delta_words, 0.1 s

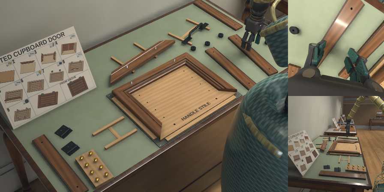R 533 1278 1662, 0 100 -1, -69 -1 -72, 67. Base. Camera 1361, 1 70 71, 100 -1 0

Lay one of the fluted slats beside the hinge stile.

R right 18 down 9 away 14 cw 14
